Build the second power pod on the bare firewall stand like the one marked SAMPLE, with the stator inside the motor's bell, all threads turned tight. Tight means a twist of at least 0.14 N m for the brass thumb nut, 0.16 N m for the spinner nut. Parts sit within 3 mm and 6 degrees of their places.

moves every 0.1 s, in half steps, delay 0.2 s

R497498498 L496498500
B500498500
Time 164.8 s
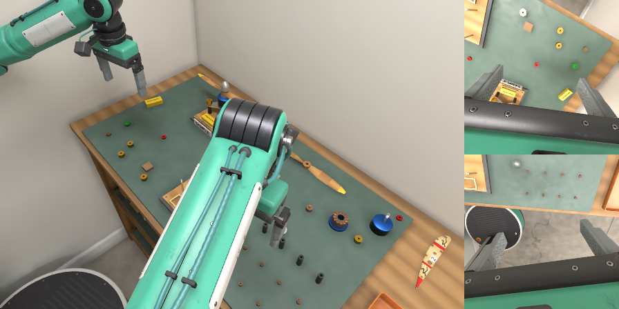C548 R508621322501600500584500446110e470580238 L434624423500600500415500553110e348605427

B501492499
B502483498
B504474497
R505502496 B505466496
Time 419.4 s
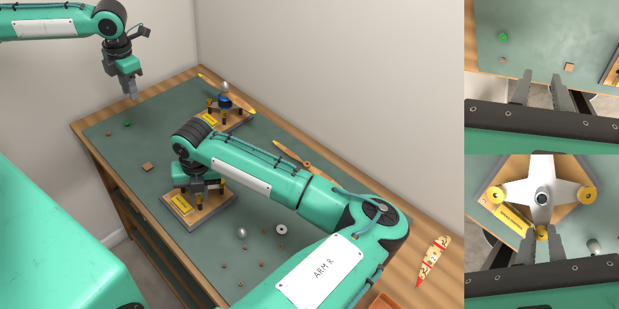C548 R483672369500600500600500494018e559619316 L431640434501600500570500428029e340585416

R502498496500614500500
R502498496500612500500e492522498
R502498496500614500500
R502498496500608500500
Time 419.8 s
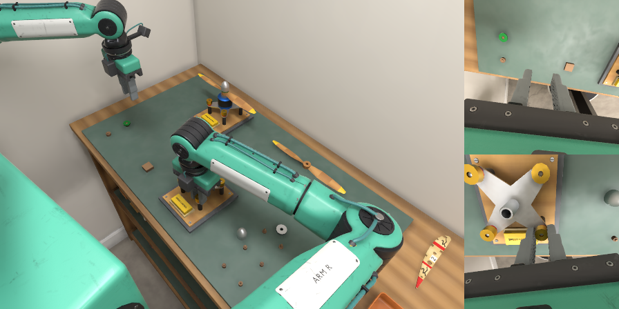C548 R483672369500600500565500424019e558625315 L431640434501600500570500428029e340585416

R500498496500570500500
hold
hold
hold
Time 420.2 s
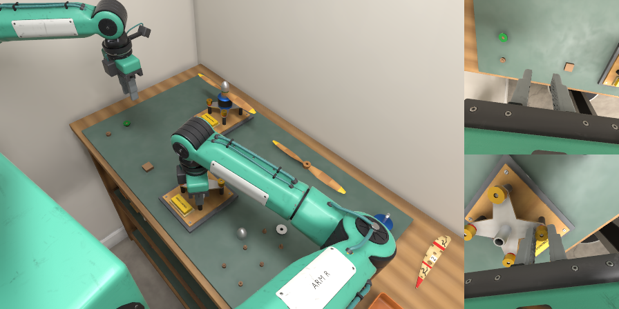C548 R483672369500600500510500400018e557629314 L432640434500600500570500428029e340585416

R499498497500530500500
R499498497500554500500e495508502
R500498496500544500500
hold
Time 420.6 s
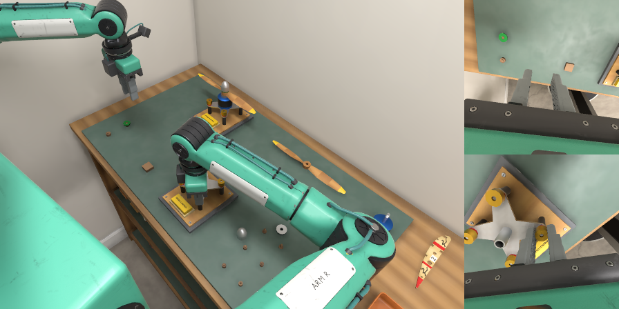C548 R483672369500600500497500400018e556630314 L431640434501600500570500428029e340585416

hold
hold
R500498496500502500511
hold
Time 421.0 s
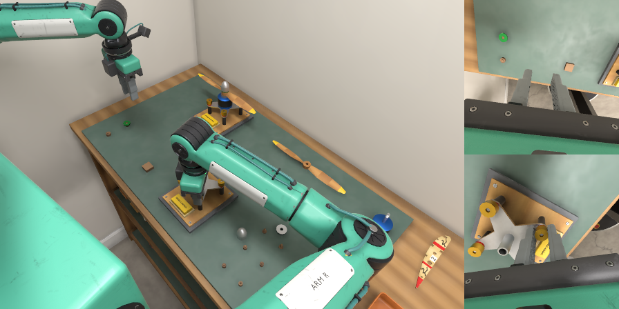C548 R483672369500600500484500401019e556630314 L431640434501600500570500428029e340585416

R501498498
hold
hold
hold
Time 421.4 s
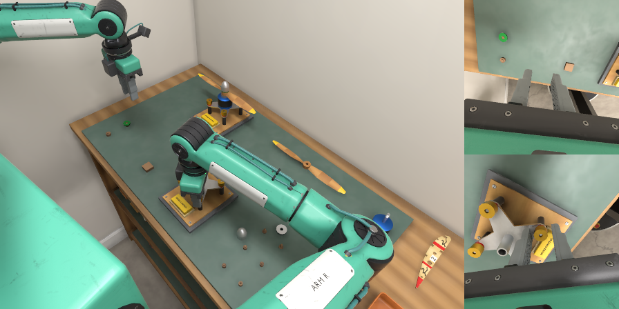C548 R483672369500600500483500401030e556630314 L431640434501600500570500428029e340585416

R506478496500494500500
R518462495500488500524
R550464493500482500500
R580480490500478500500
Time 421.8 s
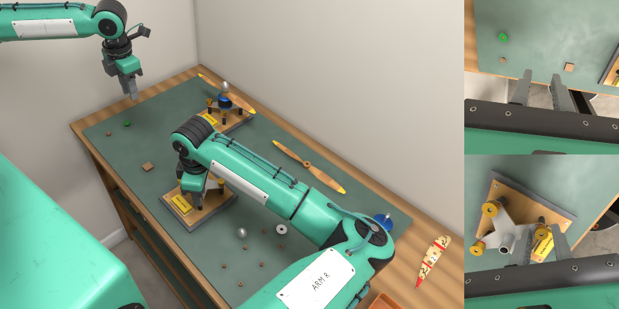C548 R484668369500600500487500401031e557628314 L431640434501600500570500428029e340585416

R602490487500474500500
R606496487500470500500
R608502488500470500500
R607506490500470500500
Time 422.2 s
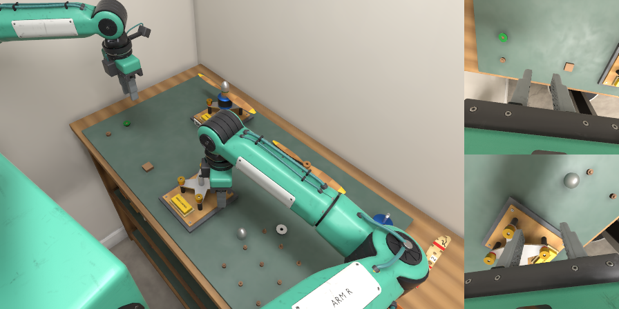C548 R503666367500600500506500400054e568624302 L432640434500600500570500428029e340585416

R606508487500470500500e537480433
R606508487500470500500
R608508488500470500500
R607512490500470500500
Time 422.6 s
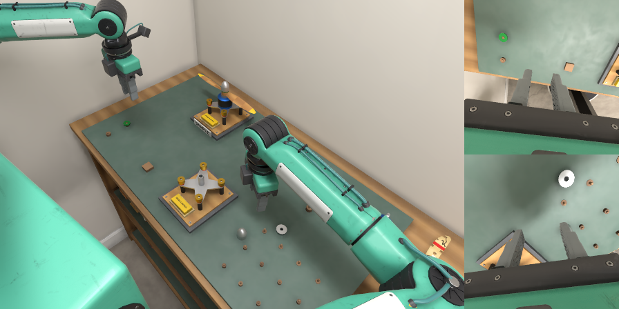C548 R525667366500600500527500404054e576620288 L431640434501600500570500428029e340585416

R605512489501470498500
R604514488501470498500
R605514489500470500500
R605516489500470500500e510490465
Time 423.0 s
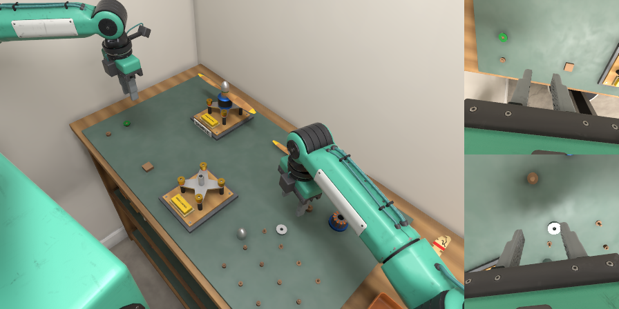C548 R548670364500600500547500412054e580618276 L431640434501600500570500428029e340585416

R603518490500472500500e508490475
R596520489501476498500e506492478
R573522491501482498500
R548518492501488498500
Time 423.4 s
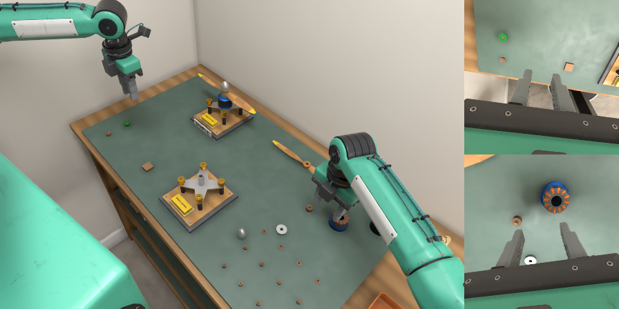C548 R569674362499600500563500423054e582616270 L432640434500600500570500428029e340585416

R522510495
hold
R498498499
R498498499
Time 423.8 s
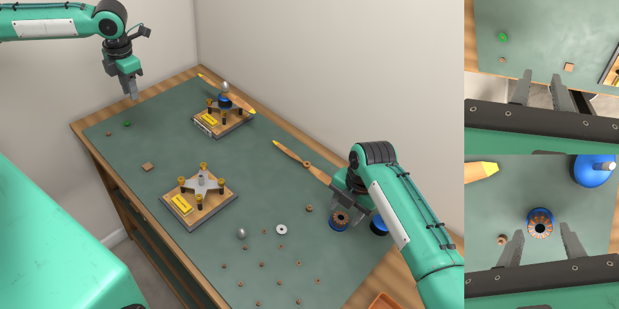C548 R576677361500600500568500426054e582617268 L432640434500600500570500428029e340585416

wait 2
R498498499
hold
R498498499
hold
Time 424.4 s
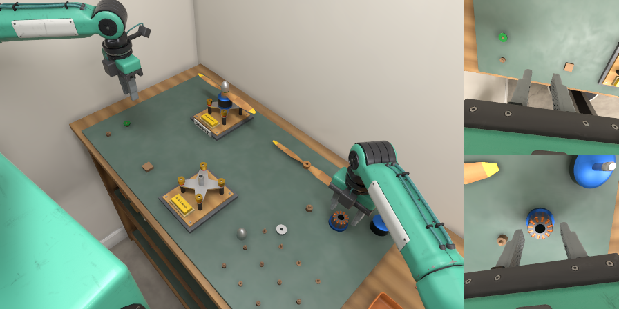C548 R576677361500600500567500426054e582617268 L432640434500600500570500428029e340585416

hold
R498512499
R496526498
R497534496
R497530496
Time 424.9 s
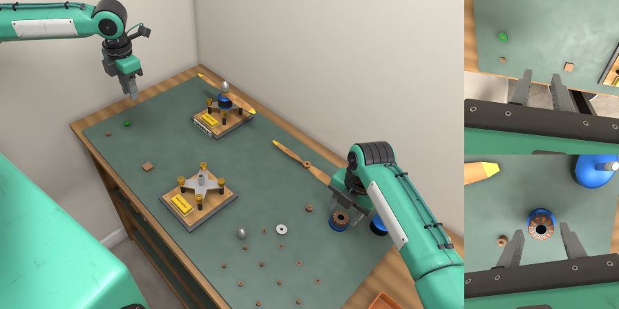C548 R575680361500600500567500426054e581618269 L432640434500600500570500428029e340585416

R497522496
R498512499
hold
R501500498
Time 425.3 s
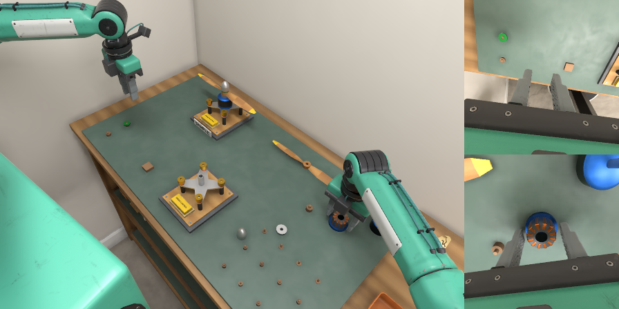C548 R575685361500600500567500426054e581620269 L432640434500600500570500428029e340585416

R501498498500500500460
R499498497500500500460
R499498497500500500460
hold
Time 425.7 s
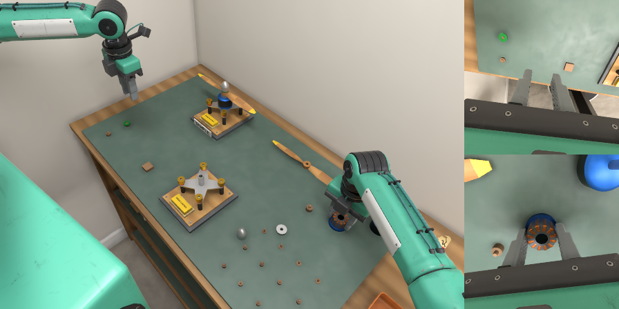C548 R575685362500600500567500426040e581620269 L432640434500600500570500428029e340585416

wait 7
R492488498
R481476502500502500500
R460462509
R436456513500504500500
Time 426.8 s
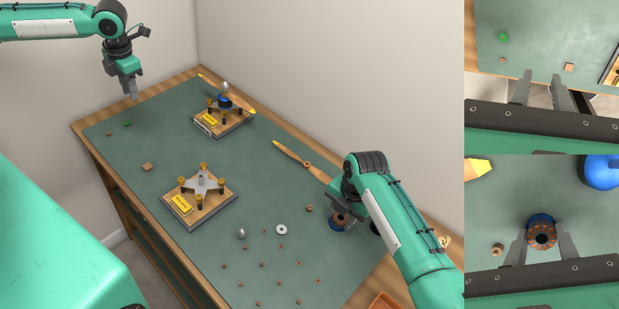C548 R574684361500600500567500426040e581620269 L432640434500600500570500428029e340585416

R415454519500504500500
R401458521500504500500e492492545
R396460523500504500500e489494550
R393462523502506501500e485494557
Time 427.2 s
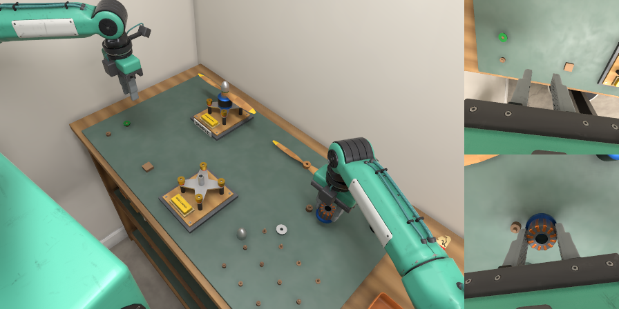C548 R560676365500600500565500424040e580618275 L432640434500600500570500428029e340585416

R393464523
R393466523499504502500
R391466523499504502500
R393468523500506500500
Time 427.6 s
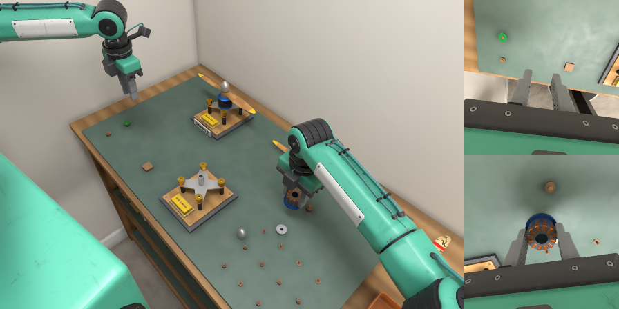C548 R538669370500600500563500422040e576618287 L432640434500600500570500428029e340585416

R394470522e463496576
R391472523500504500500e461492576
R392472521500506500500
R391474523
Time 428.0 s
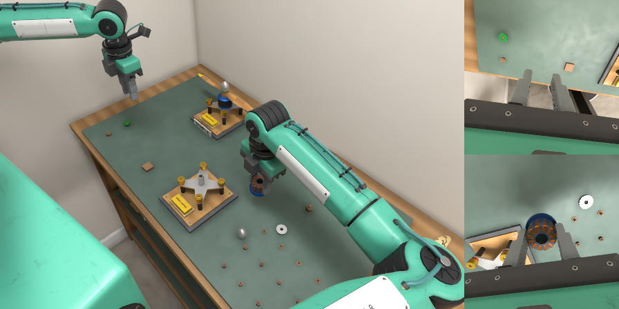C548 R516662375500600500560500420040e569617303 L431640434500600500570500428029e340585416

R393476523502504501500
R398482522502504501500
R421490515
R447498508
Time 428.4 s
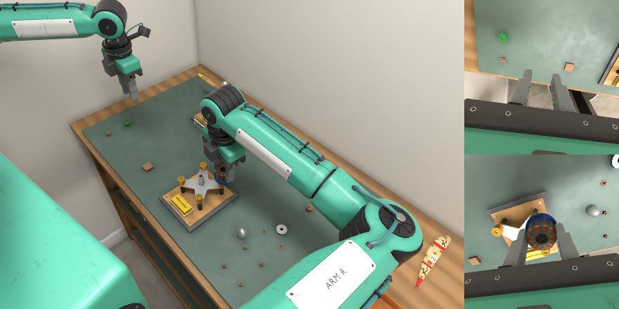C548 R493658381500600500557500418040e557617319 L431640434500600500570500428029e340585416

R475500501
hold
R501498498
hold
